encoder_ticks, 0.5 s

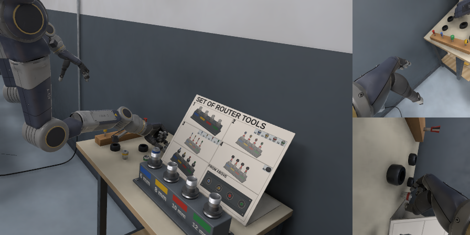R joints -18 14 -2 66 -47 -31 -8, 598 -137 31, 51 -60 -61, 76 65 0, 24, tips 15 20 124, 15 74 125, 6 43 74, -10 40 66, -22 39 60. L joints 19 15 24 120 25 -109 -41, 383 340 219, 0 0 -100, -98 19 0, 96, tips 15 12 123, 21 -106 124, 4 -106 125, -13 -107 122, -28 -104 102. Torso joints 680. Base. Camera -28 -929 529, 61 72 -34, 78 -61 11
1848,2204,2020,2801,1510,1695,1956,24,15,20,124,15,74,125,6,43,74,-10,40,66,-22,39,60,2268,2217,2321,3414,2334,808,1579,96,15,12,123,21,-106,124,4,-106,125,-13,-107,122,-28,-104,102,680,0,0,2048

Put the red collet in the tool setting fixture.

1850,2207,2021,2790,1503,1704,1963,17,15,24,124,15,69,125,6,43,75,-10,40,66,-21,39,60,2268,2217,2321,3414,2334,808,1579,96,15,12,123,21,-106,124,4,-106,125,-13,-107,122,-28,-104,102,680,0,0,2048
